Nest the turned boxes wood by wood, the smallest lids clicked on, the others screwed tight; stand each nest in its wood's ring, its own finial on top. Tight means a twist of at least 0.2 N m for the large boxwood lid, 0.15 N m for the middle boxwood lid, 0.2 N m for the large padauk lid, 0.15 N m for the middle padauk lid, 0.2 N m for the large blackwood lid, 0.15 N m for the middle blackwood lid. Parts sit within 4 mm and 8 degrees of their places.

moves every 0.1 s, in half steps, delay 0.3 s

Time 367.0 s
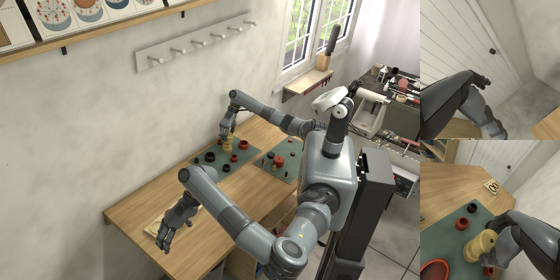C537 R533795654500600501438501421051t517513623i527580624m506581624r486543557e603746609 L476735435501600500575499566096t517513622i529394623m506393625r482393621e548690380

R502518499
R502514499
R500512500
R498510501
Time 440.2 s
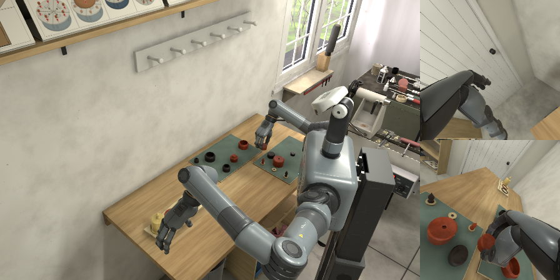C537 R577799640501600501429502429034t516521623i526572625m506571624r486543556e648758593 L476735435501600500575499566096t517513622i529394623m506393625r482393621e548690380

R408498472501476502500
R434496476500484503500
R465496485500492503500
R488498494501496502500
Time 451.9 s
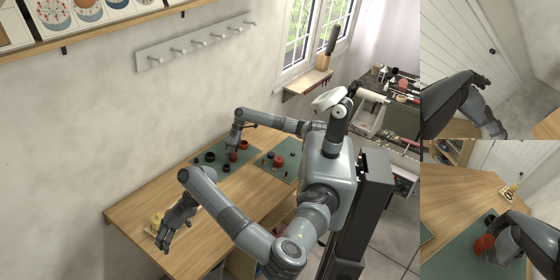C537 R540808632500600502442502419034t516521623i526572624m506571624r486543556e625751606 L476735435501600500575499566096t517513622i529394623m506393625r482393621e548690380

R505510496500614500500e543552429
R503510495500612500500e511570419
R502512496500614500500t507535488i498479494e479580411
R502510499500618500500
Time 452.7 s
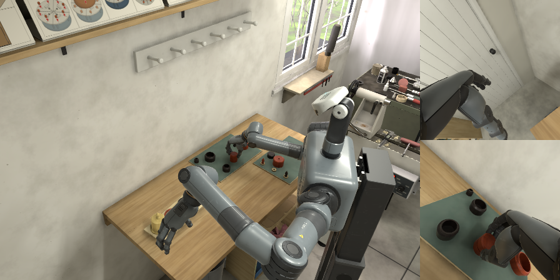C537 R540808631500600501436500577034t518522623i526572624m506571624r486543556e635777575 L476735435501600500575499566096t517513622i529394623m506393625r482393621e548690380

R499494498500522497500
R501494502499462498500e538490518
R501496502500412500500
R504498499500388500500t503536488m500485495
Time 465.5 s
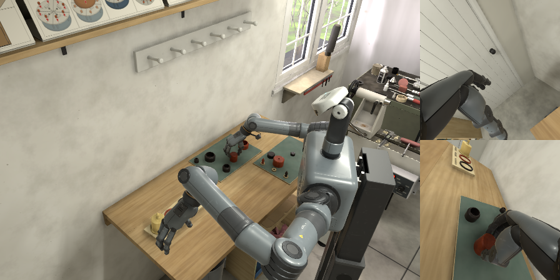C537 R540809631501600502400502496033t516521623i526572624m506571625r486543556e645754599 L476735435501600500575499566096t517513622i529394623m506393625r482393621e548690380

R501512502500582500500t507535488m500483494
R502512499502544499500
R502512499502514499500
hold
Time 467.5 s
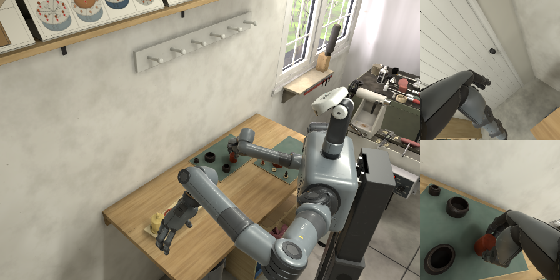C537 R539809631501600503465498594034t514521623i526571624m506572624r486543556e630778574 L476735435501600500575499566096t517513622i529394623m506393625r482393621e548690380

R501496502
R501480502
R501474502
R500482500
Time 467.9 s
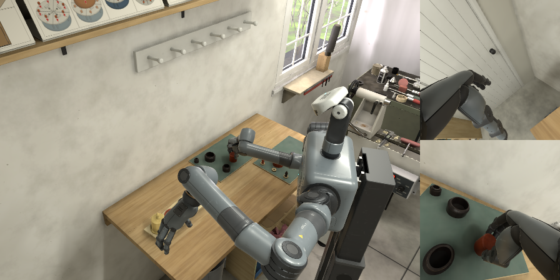C537 R539809631501600502465498594033t513522623i526571624m506572624r486543556e630778574 L476735435501600500575499566096t517513622i529394623m506393625r482393621e548690380

hold
hold
R500500500
hold
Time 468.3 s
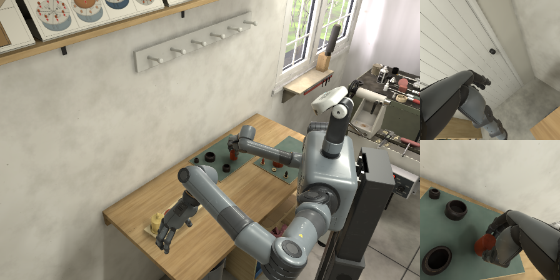C537 R539805631501600502466498594033t513522623i526571624m506572624r486543556e630778575 L476735435501600500575499566096t517513622i529394623m506393625r482393621e548690380

R504484505500498500500
R509454514500492500500
R521446535498468501500t505536488
R539460564497434500500
R551478585499412498500
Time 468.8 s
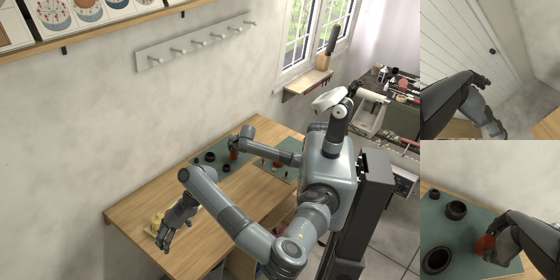C537 R540802632501600502464498593033t513522623i526571624m506572624r486543556e630777577 L476735435501600500575499566096t517513622i529394623m506393625r482393621e548690380

R556490594498404501500
R551496588498410501500
R541494572500424503500
R526492548500448503500
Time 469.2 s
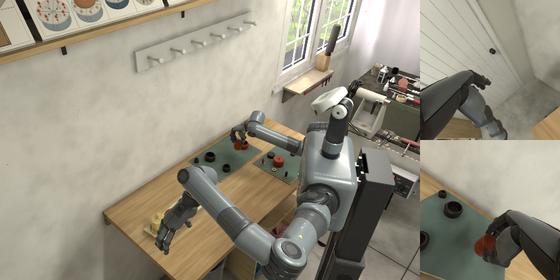C537 R546795644502600501429500570033t511521623i526571624m506572624r486543556e640769585 L476735435501600500575499566096t517513622i529394623m506393625r482393621e548690380

R513492523501474502500
R506494508501490502500
hold
R501500502
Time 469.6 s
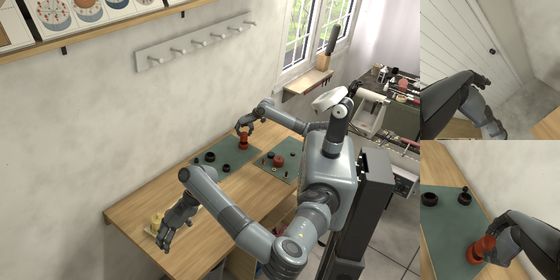C537 R555794660501600501402501519033t511521623i526571624m506572624r486543556e644755597 L476735436501600500575499566096t517513622i529394623m506393625r482393621e548690380

hold
hold
hold
hold
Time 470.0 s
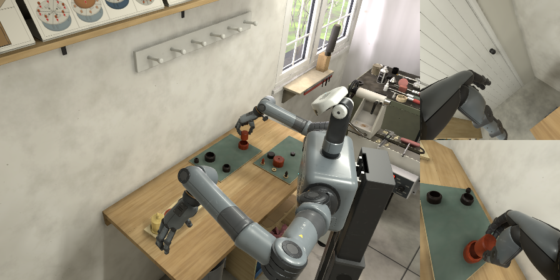C537 R556793660500600501401500516033t511521623i526571624m506572624r486543556e644755598 L476735435501600500575499566096t517513622i529394623m506393625r482393621e548690380

R499516498
R499532498
R498532501500500497500
R498524501
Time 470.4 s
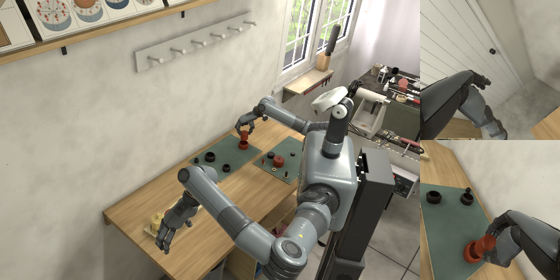C537 R556794660500600501401500517033t511521623i526571624m506572624r486543556e644756597 L476735435501600500575499566096t517513622i529394623m506393625r482393621e548690380

R499518498500500500500
R502514499
R502510499
R502510499
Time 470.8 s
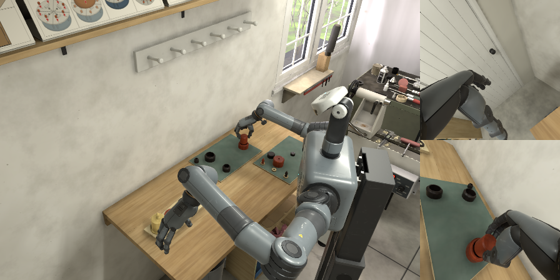C537 R555800661501600501401501517033t511521623i526571624m506572624r486543556e643757597 L476735435501600500575499566096t517513622i529394623m506393625r482393621e548690380

hold
R500502500
hold
hold
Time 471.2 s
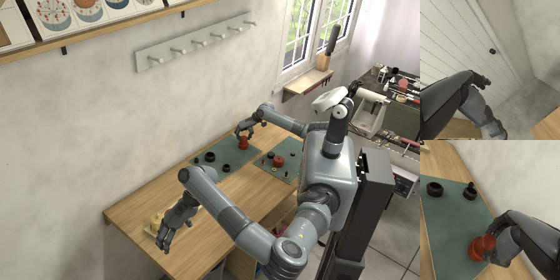C537 R556802660501600501401501517033t511521623i526571624m506572624r486543556e643758596 L476735435501600500575499566096t517513622i529394623m506393625r482393621e548690380

hold
hold
hold
R502498499
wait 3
R500514500t503519496i499491498m500491497
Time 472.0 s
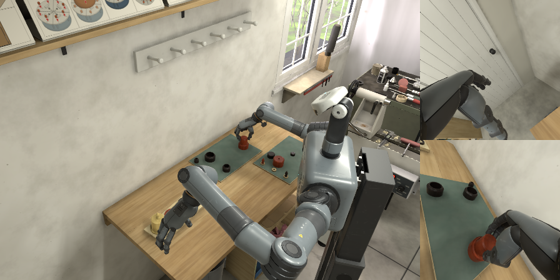C537 R556802660501600501401501517033t511521623i526571624m506572624r486543556e643758596 L476735435501600500575499566096t517513622i529394623m506393625r482393621e548690380

R500526500t501500500i500499500m500499500
R500524500t500499500i500501500m500501500
R500514500t500499500i500502500m500502500
R500506500t500499500i500502500m500502500
Rt500499500i500503500m500502500
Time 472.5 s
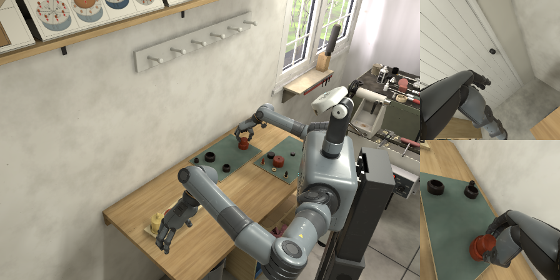C537 R556805660501600501401501517035t511520623i526571625m506572625r486543556e643758596 L476735435501600500575499566096t517513622i529394623m506393625r482393621e548690380

Rt502492500i501508500m500509500r500498504
R503496497t504489500i501513500m500515500r500497506
R514474489500498500500t504487500i501514500m500515500r500498507
R533454473500492500500t503492500i501508500m500507500r500499506
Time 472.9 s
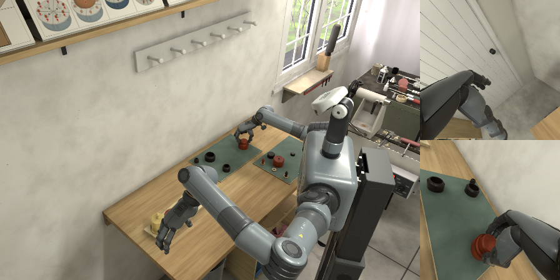C537 R556807660501600501401501517041t511517623i526575625m506575625r486543556e642759595 L476735435501600500575499566096t517513622i529394623m506393625r482393621e548690380

R564458448500474500500t502496500r500500504
R590474424500456500500
R603488414498448501500r500500501
R604496412497446500500
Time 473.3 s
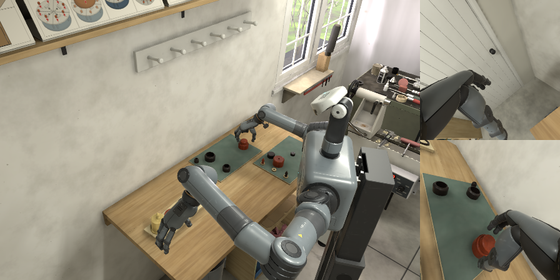C537 R561801656501600502401501511069t516504623i527589625m506590625r487540565e651757592 L476735436501600500575499566096t517513622i529394623m506393625r482393621e548690380

R604500412497446500500
R601502415497448500500
R582506430499456498500
R561508448499466498500
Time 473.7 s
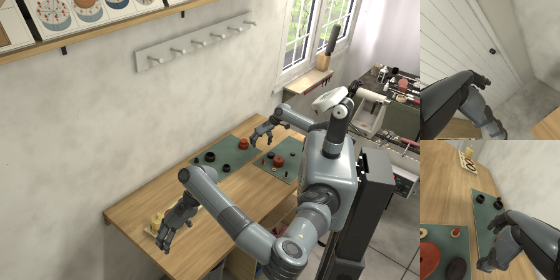C537 R580798640500600502402501478069t516504623i527589625m506590625r487540566e664753584 L476735435501600500575499566096t517513622i529394623m506393625r482393621e548690380

R534508469496480498500
R512508490496492498500
R502506499
hold
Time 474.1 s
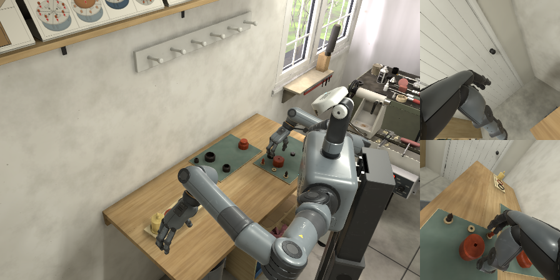C537 R598799625500600502415501448069t516503623i527589625m506590625r487540566e675749573 L476735435501600500575499566096t517513622i529394623m506393625r482393621e548690380

hold
hold
R502522499
R502544499
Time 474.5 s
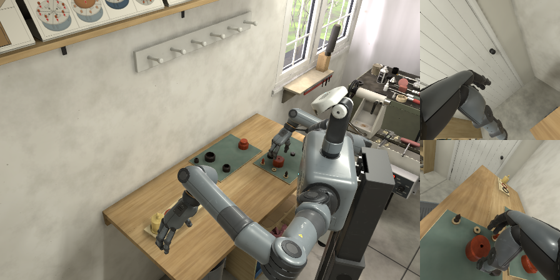C537 R600801623501600501417501445069t516503623i527589625m506590625r487540566e675749572 L476735436501600500575499566096t517513622i529394623m506393625r482393621e548690380

R500546500
R498536501
R499522498
R499512498
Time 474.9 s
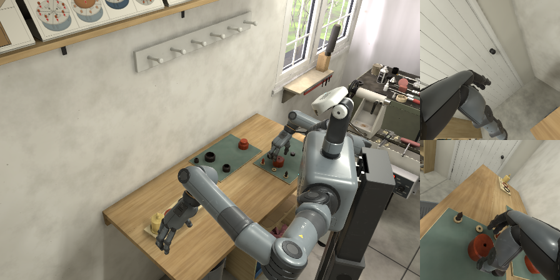C537 R600805623501600500417501445069t516503623i527589625m506590625r487540566e675750572 L476735435501600500575499566096t517513622i529394623m506393625r482393621e548690380

R500506500
hold
hold
hold
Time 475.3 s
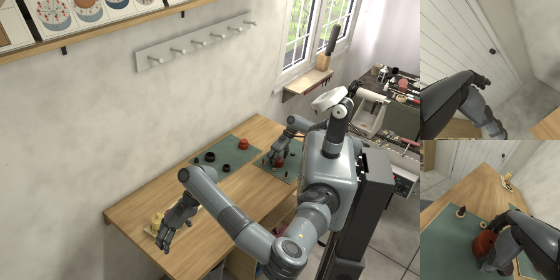C537 R600811623501600500417501445069t516503623i527589625m506590625r487540566e674752572 L476735435501600500575499566096t517513622i529394623m506393625r482393621e548690380

R503498500t500506500i500495500m500495500
hold
Rt500506500i500495500m500495500
Rt500505500i500495500m500495500
Rt500505500i500495500m500495500
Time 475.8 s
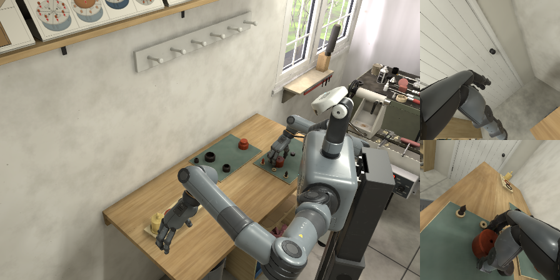C537 R600811623501600501417501445064t516506623i527586625m506587625r487540566e674751572 L476735435501600500575499566096t517513622i529394623m506393625r482393621e548690380

Rt501500500i500501500m500495500
Rt501507500i500497500m500497499
Rt501522497i499490499m500491498r500501498
Rt502536493i499483498m500485496r500500497
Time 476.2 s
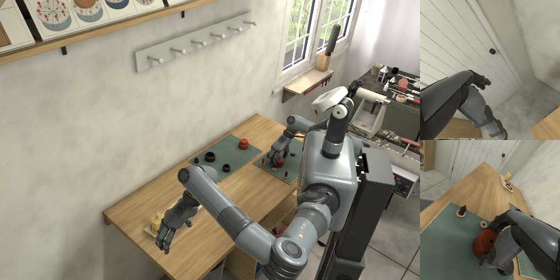C537 R600811623501600500417501445055t516510623i527582625m506582625r487540566e674751572 L476735435501600500575499566096t517513622i529394623m506393625r482393621e548690380

Rt503538490i499481497m500482495r500500497
Rt504538490i498479497m500480495r500500497
Rr500500497
Rr500500497
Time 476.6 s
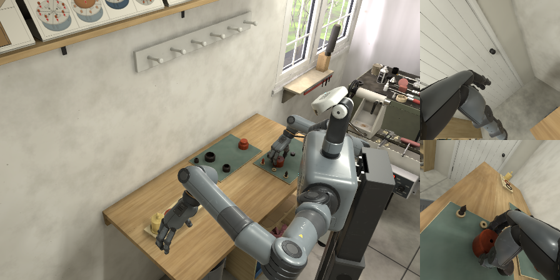C537 R600811623501600500417501445052t516513623i527582625m506581625r487541564e674751572 L476735435501600500575499566096t517513622i529394623m506393625r482393621e548690380

Ri498479496r500500497
R500494500
R501470502r500501498
R498442504501502502500
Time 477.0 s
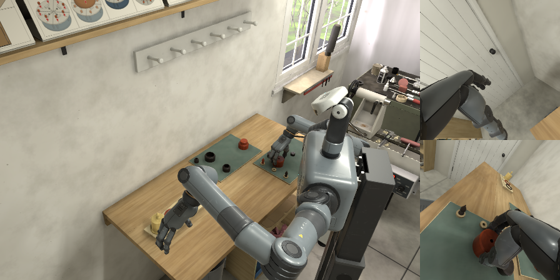C537 R600811623501600500417501445051t516514624i527581625m506581625r487540560e674751572 L476735435501600500575499566096t517513622i529394623m506393625r482393621e548690380

R478424521501508502500
R455422539500512500500r500501499
R430448563500516500500
R412480579500516500500
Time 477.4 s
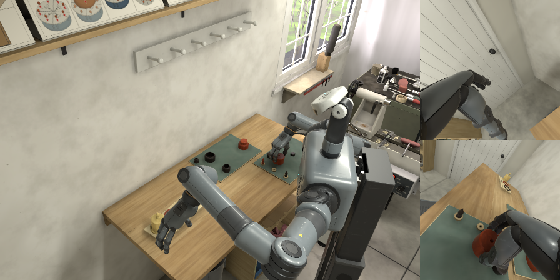C537 R600805624500600501416501445051t516514624i527581625m506581625r487541558e675750572 L476735435501600500575499566096t517513622i529394623m506393625r482393621e548690380

R403496584500516500500
R402500585500518500500
R403500584500518500500
R408498580503516500500
